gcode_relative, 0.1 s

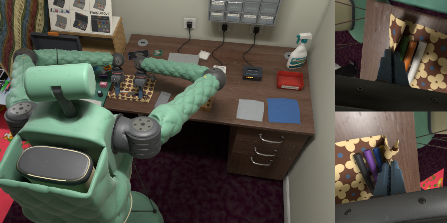R 643 -36 200, -49 0 -87, -87 -1 49, 2. L 650 115 200, -50 0 -86, 86 0 -50, 2. Base. Camera -483 -491 1673, 57 15 -81, 19 -98 -5

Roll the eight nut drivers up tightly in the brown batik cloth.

T1 G91 G1 X1.7 Y0.0 Z-0.5 A-0.3 B1.0 C-0.1 S0.0
T2 G91 G1 X0.9 Y-0.1 Z-0.3 A0.2 B0.4 C0.0 S4.2
